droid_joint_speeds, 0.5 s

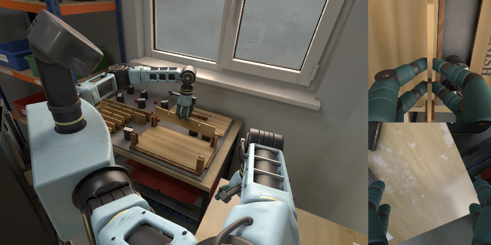R joints -3 121 13 126 -59 79 127, 364 -304 206, 0 0 -100, 0 100 0, 112, tips 19 -66 131, 19 66 131, -19 66 131, -19 -66 131. L joints 92 41 -87 79 -89 97 68, 546 231 140, -3 1 -100, 87 50 -2, 0, tips 19 8 130, 19 -7 131, -19 -7 131, -19 8 130. Torso joints 639. Base. Camera 35 -483 700, 49 67 -56, 83 -55 6

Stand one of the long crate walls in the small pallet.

[0.00, 0.00, 0.00, 0.00, 0.00, 0.00, 0.00, 0.00, 0.000, 0.000, 0.000, 0.000, 0.000, 0.000, 0.000, 0.000, 0.000, 0.000, 0.000, 0.000, -0.11, 0.07, -0.01, 0.06, -0.04, -0.16, -0.01, 1.00, 0.000, 0.000, 0.000, 0.000, 0.000, 0.000, 0.000, 0.000, 0.000, 0.000, 0.000, 0.000, 0.000, 0.000, 0.000, 0.000]
